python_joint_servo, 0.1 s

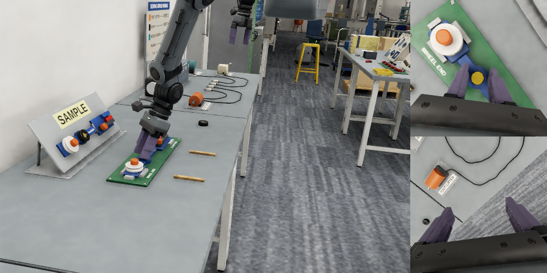R joints -16 107 1 130 -63 1 -24, 339 -409 306, 8 3 -100, -38 -92 -6, 94. L joints 58 74 -116 103 -26 -42 -18, 317 506 41, 24 33 -91, 82 -57 1, 37. Torso joints 567. Base. Camera -288 1481 508, 36 -87 -33, -92 -40 6
right.servo_j([-0.280, 1.869, 0.021, 2.268, -1.099, 0.020, -0.427])
right.gripper.move(0.094)
left.servo_j([1.007, 1.297, -2.023, 1.798, -0.460, -0.738, -0.318])
left.gripper.move(0.037)
torso.move(0.567)
base.move(0.000, 0.000, 0.000)

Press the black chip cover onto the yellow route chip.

right.servo_j([-0.281, 1.869, 0.022, 2.268, -1.099, 0.019, -0.426])
left.servo_j([1.011, 1.305, -2.020, 1.806, -0.467, -0.739, -0.318])
